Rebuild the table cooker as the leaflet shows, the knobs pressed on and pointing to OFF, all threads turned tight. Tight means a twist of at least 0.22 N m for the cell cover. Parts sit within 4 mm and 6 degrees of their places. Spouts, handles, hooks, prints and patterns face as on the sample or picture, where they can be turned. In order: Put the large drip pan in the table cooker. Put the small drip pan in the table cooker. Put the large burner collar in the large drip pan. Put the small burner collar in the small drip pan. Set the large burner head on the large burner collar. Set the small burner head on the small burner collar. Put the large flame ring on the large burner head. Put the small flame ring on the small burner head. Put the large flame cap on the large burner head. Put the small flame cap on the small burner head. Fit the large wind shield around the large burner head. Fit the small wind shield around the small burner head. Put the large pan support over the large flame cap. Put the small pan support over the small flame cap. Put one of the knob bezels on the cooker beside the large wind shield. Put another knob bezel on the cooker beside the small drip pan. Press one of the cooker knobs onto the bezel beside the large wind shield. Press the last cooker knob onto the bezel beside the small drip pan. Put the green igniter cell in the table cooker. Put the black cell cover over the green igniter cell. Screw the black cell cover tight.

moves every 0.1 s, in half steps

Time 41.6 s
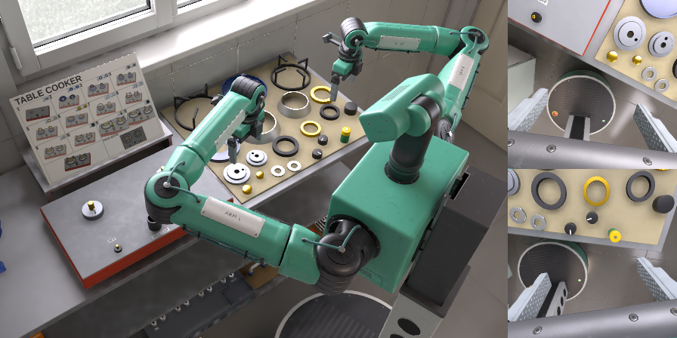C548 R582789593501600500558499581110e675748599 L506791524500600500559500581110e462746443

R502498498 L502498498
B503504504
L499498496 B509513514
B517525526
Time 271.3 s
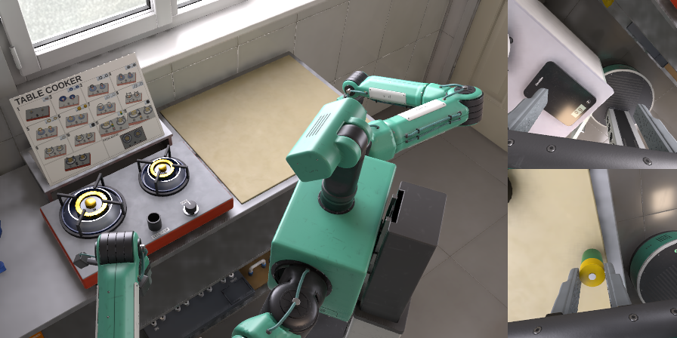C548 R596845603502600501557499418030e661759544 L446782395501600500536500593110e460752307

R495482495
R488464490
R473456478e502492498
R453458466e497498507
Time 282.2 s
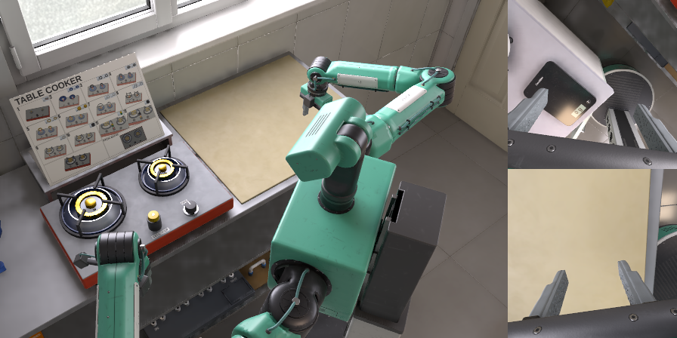C548 R567834607501600500567499426064e647760564 L446781395500600500536500593110e460752307

R579512569502498500500e518500481
R576512568502496500500e512498488
R578512567e506502489
R579512569e503506495
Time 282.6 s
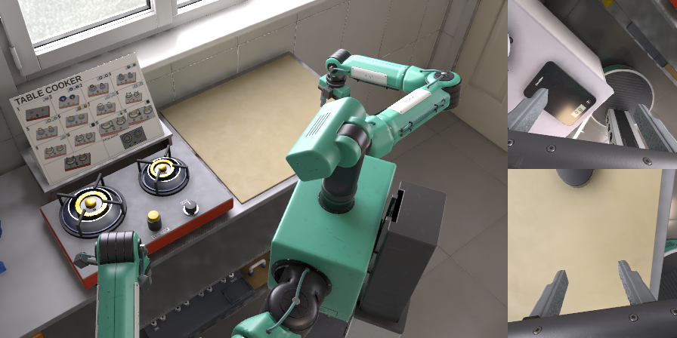C548 R584837623502600500569499427064e650760560 L446781395500600500536500593110e460751307

R579512569502498500500e498504502
R574512566e495504507
R567516557502498500500e491508509
R556518549e490512512
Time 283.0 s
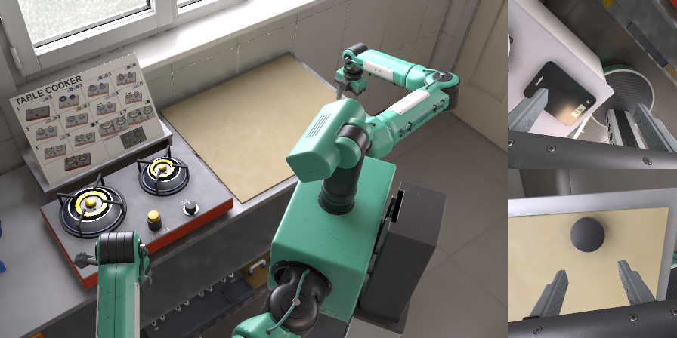C548 R601841638502600500570499428064e649761561 L446782395500600500536500593110e460752307

R537514533502498500500e491506509
R521510519
R509504507
hold
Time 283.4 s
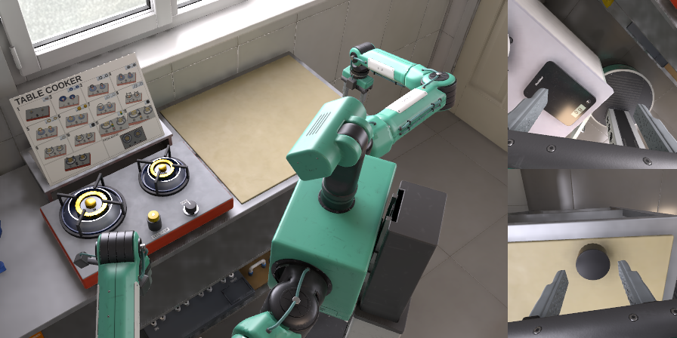C548 R606844643502600501570500429064e648762563 L446781395500600500536500593110e460751307

hold
R502496498
hold
hold
R499498496
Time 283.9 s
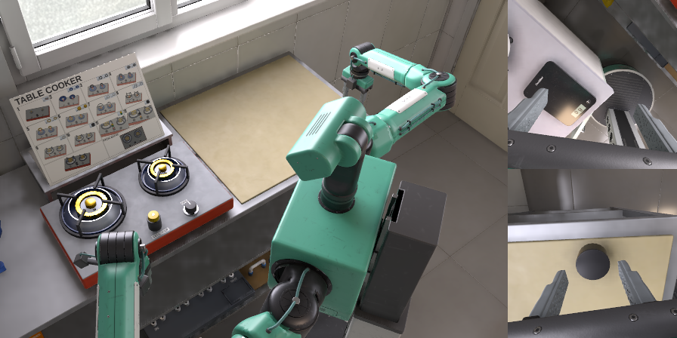C548 R606844643502600501570500429064e648762563 L446781395500600500536500593110e460751307

R499498494
hold
hold
hold
R500510498
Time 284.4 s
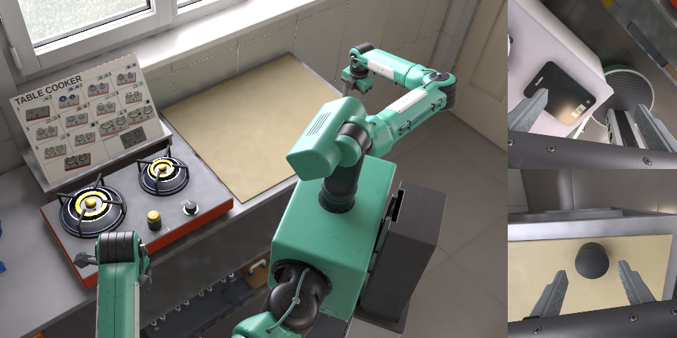C548 R606844643502600501570500429064e648762563 L446781395500600500536500593110e460751307

R502522498498500500500
R502532500
R500532500
R500526498
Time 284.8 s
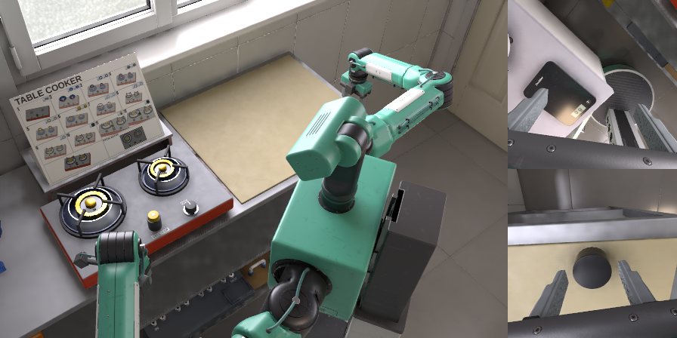C548 R606850643502600500570499429064e646763565 L446781395500600500536500593110e460751307

R501518496
R502508498
hold
R500498498
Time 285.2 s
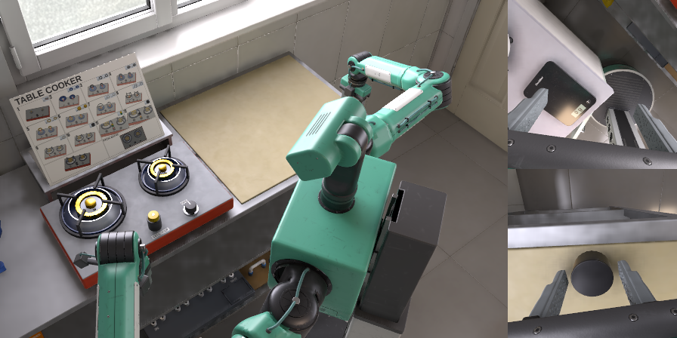C548 R606853643502600500570499429064e646763565 L446781395500600500536500593110e460751307

R500498498500500500460
R500498498500500500460
R502496498502500500460
R502496498502500500490e503506495
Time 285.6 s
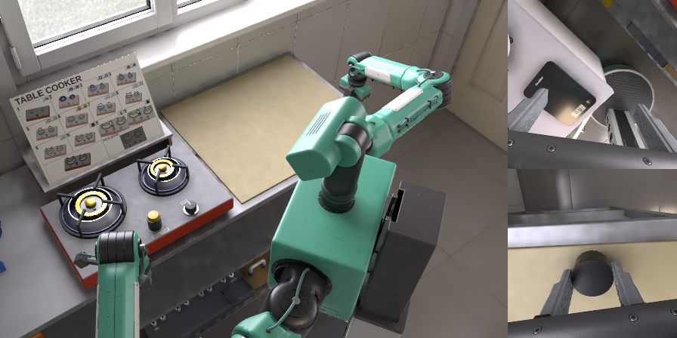C548 R606853643502600501570499429048e646763565 L446781395500600500536500593110e460751307

R502498498500500500490
R500498498500500500490
hold
hold
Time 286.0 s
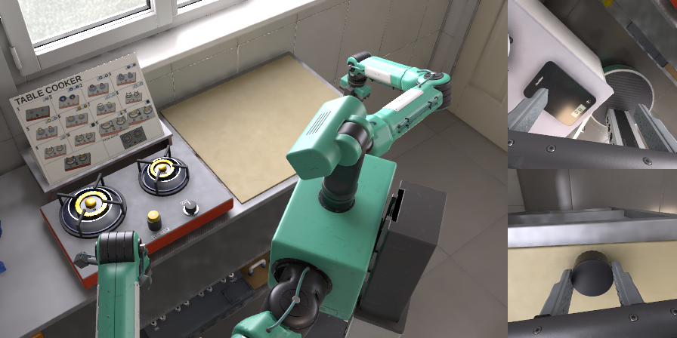C548 R606853643502600501570499429048e646764565 L446781395500600500536500593110e460751307

hold
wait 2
R497480494
R490464487
R476458473500498500500
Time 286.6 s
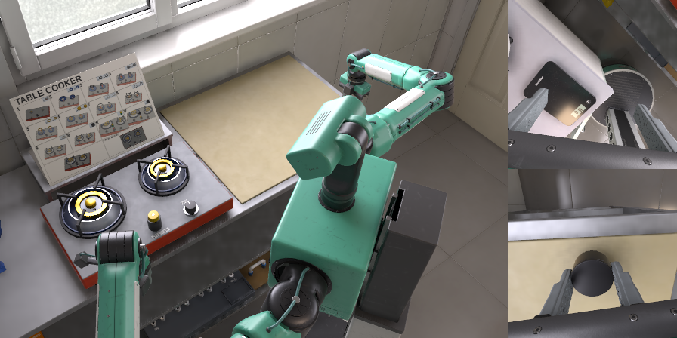C548 R604848641502600501570499429048e647763564 L446781395500600500536500593110e460751307

R459458457500494500500e514490486
R443466444500488500500e512494488
R430476433498480500500e505496493
R425482430498474500500e500494500
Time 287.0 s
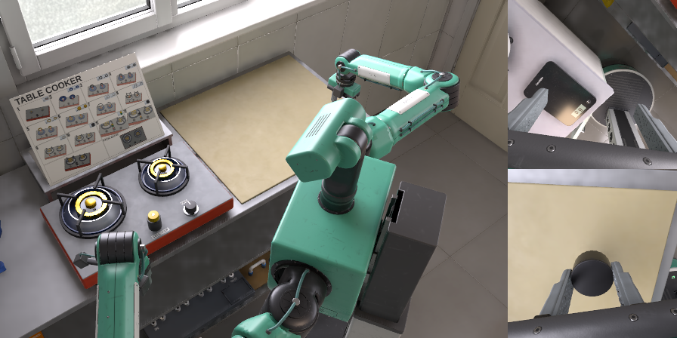C548 R591842628502600501578499438048e650761561 L446781395500600500536500593110e460752307

R423484428498470502500e498494502
R425484428500466502500e495496507
R423482428500464500500e492496511
R423484428498464500500e484498518
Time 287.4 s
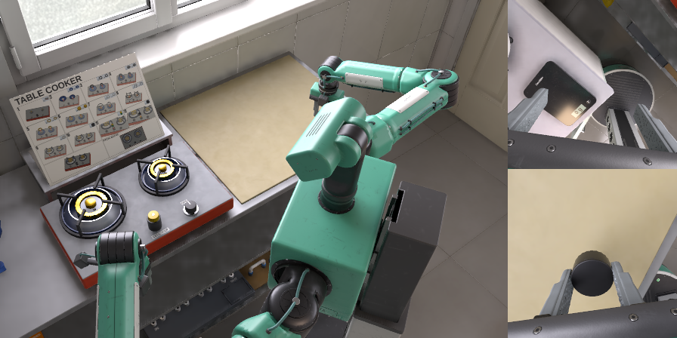C548 R573839613502600501592499460048e649760562 L446782395500600500536500593110e460752307

R423484428498464500500e481500523
R425484428498464500500e476500528
R425484428500464500500e468500531
R423484428500464500500e465500537
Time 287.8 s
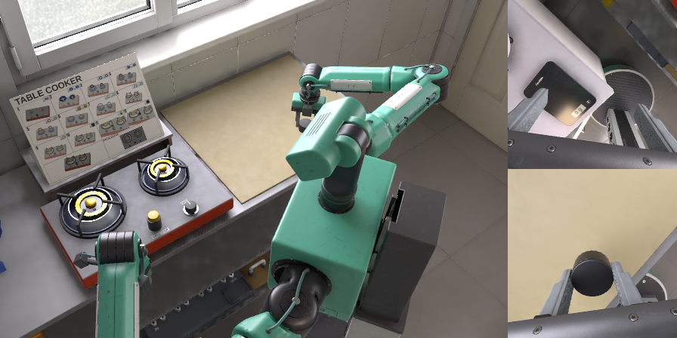C548 R556836597502600501599498487048e643760568 L446781395500600500536500593110e460751307

R425484430498464500500e455502541
R423484428498462500500e448502546
R425484430500464500500e440502547
R425484430500464500500e432502548
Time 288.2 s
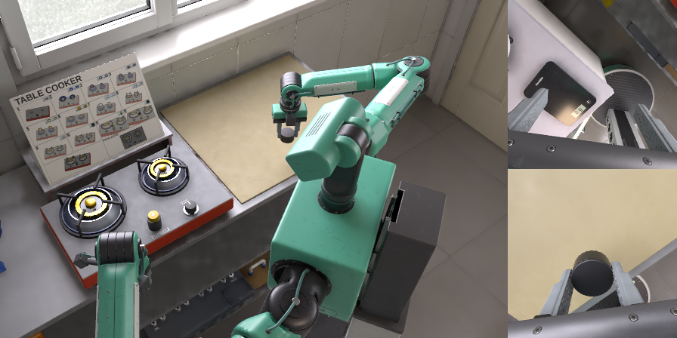C548 R541834583502600501599498512048e632760578 L446782395500600500536500593110e460752307

R423484430498464502500e424504547
R425484430498464500500
R425484430500464500500
R423484430500464500500
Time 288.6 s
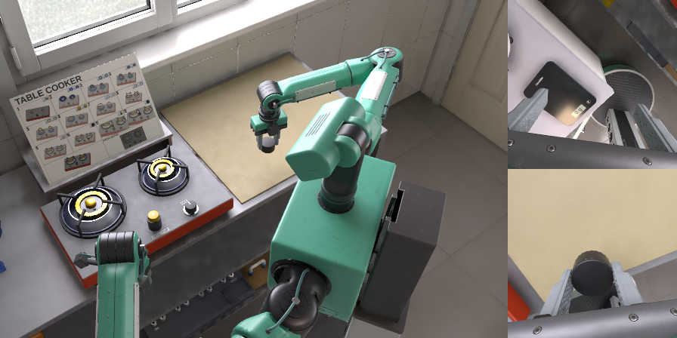C548 R522830566502600501591498542048e613760588 L446782395500600500536500593110e460752307

R425484430500464500500
R425484430498464502500
R423484430498464502500
R423484430500464500500e375494518 Le498500502
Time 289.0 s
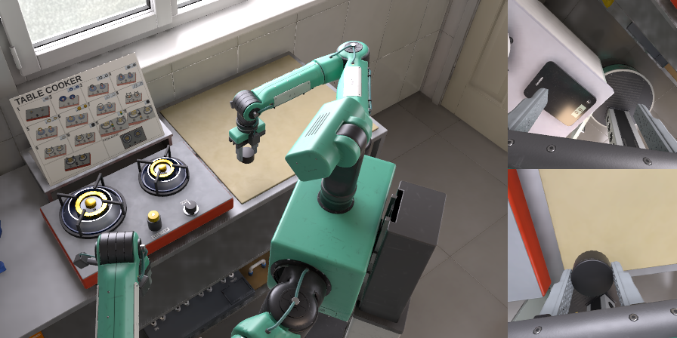C548 R504827550501600500576499565048e588761595 L446781395500600500536500593110e460752307

R426484432500464500500e376492510
R425484430500464502500e377494500
R423484428500464502500e376494492
R423484430498464500500e376492482
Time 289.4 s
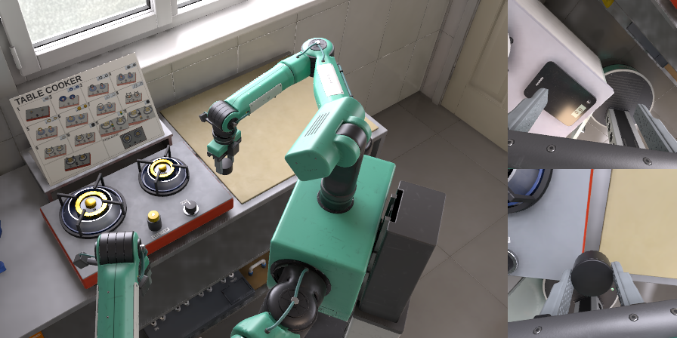C548 R487824534501600501555499584048e561759596 L446781395500600500536500593110e460752307

R423484430498464500500e383494476
R423484430500464502500e386492468
R425484430500464502500e391492461 Le498500502
R425482430500464500500e397494458
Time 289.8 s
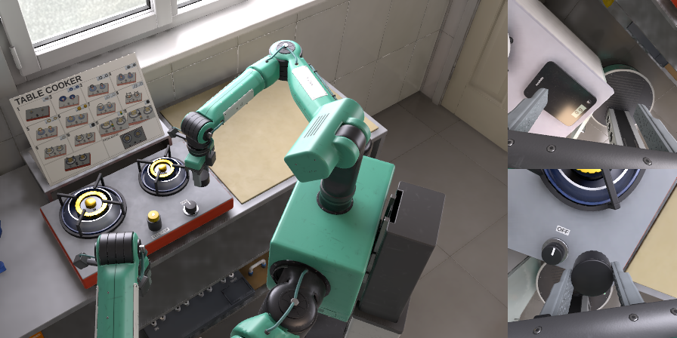C548 R470821518501600500530499596048e535757589 L445782395501600500536500593110e460752307

R424482432500464500500e402492453
R426488432498464502500e410494448
R423486430498464502500
R423488430500464502500
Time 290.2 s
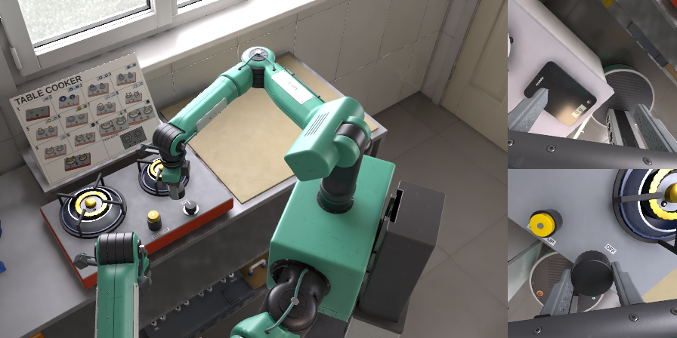C548 R453819503501600500502500600048e515756577 L445782395501600500536500593110e461751307

R426494432500464502500
R437508442500468502500
R451518455498474502500
R470522474498480500500
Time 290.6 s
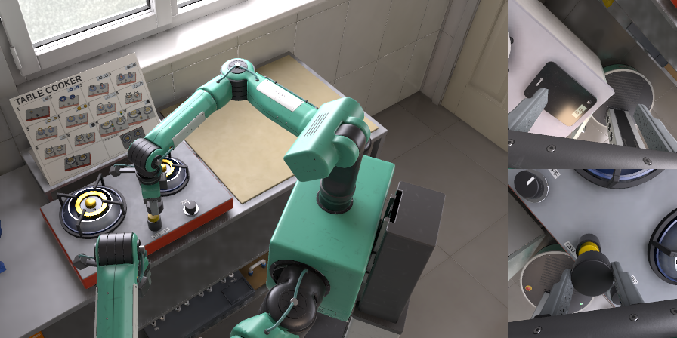C548 R440821491501600500480500598048e500757564 L445782395501600500536500593110e461751307

R486518488500486500500
R497508496
R502502500500498502500
hold
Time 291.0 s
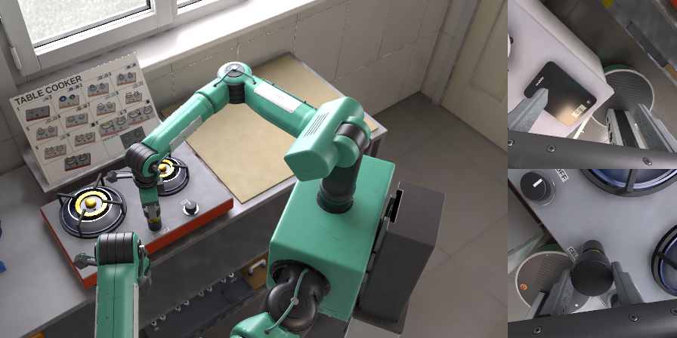C548 R438823490500600500475500597048e498758562 L446782395501600500536500593110e461751307

hold
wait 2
R505498503
hold
hold
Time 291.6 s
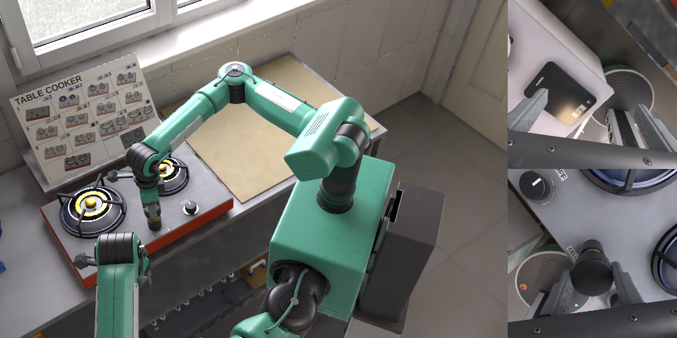C548 R439823490500600500475500597048e498759562 L445782395501600500536500593110e461751307

R502498502
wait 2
R502506502498500498500
R502514502
R502518500
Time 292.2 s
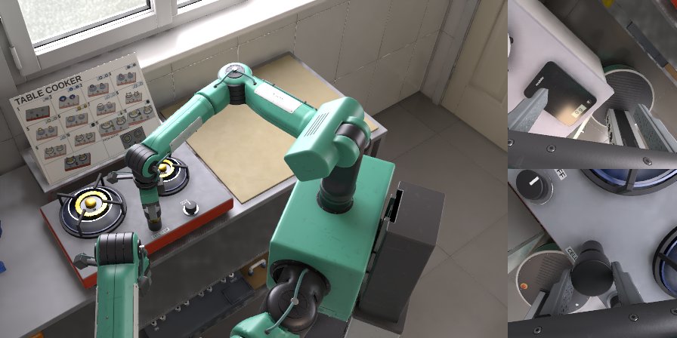C548 R439826490501600499475501597048e498760563 L445782395501600500536500593110e461751307

R502520500
R502516502
R502510502
R504504501
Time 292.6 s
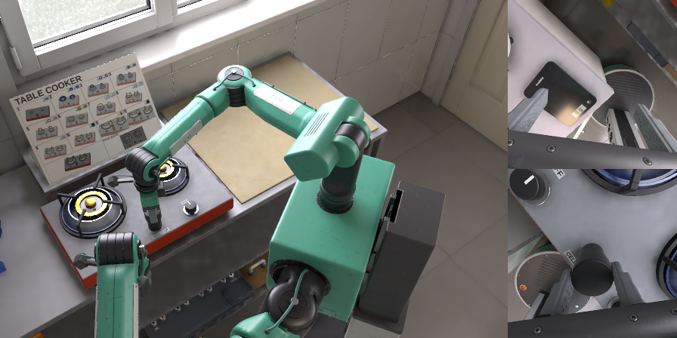C548 R439829490501600499475501597048e498762562 L445782395501600500536500593110e461751307

hold
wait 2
R502500500
R502504500
R502506502
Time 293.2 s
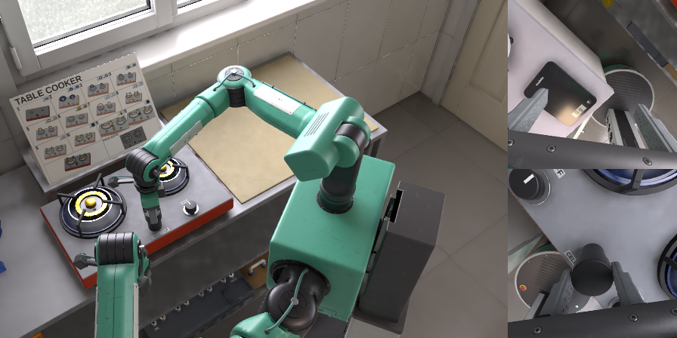C548 R439830490501600499475501597048e498762562 L445782395501600500536500593110e461751307

R502506502
R502504502
R502504500
hold
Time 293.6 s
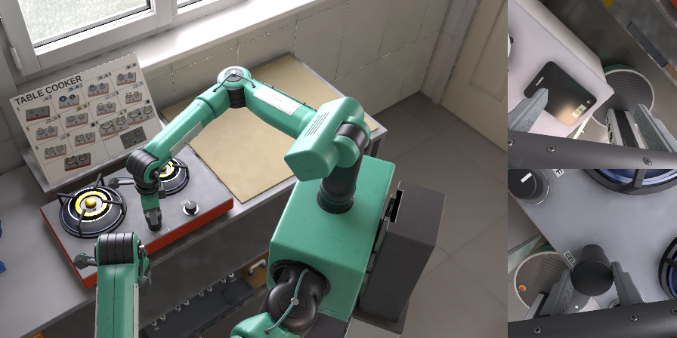C548 R439831490501600499475501597048e498763562 L446782395501600500536500593110e461751307

hold
R502498502
hold
hold
hold
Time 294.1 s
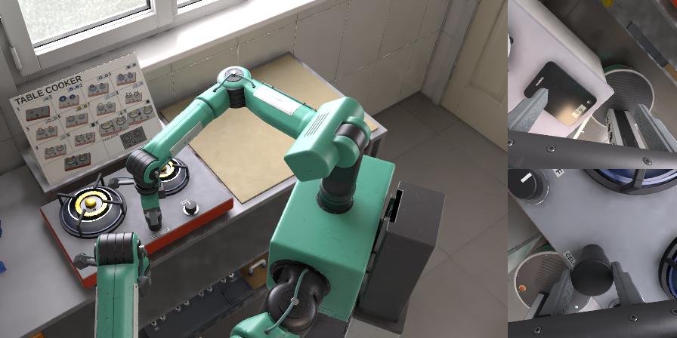C548 R439831490501600499475501597048e498763562 L445782395501600500536500593110e461751307

R502500500500524500504
R502502500500552500500
R502504500500580500500
R502504500502598500500
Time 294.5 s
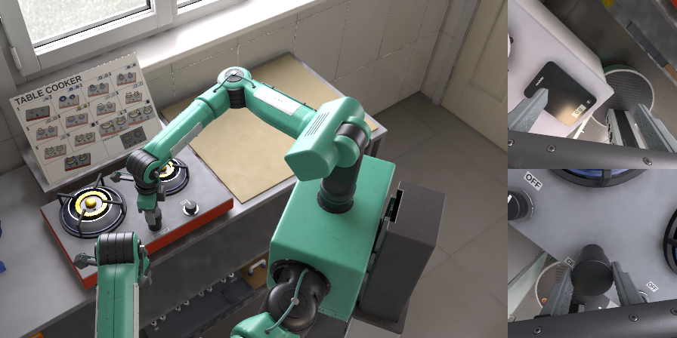C548 R439831490501600499511501599048e498763562 L446782395500600500536500593110e461751307

R502504500502606500500
R502504500502606500500
R502504500502608500500
R502504500502606498500
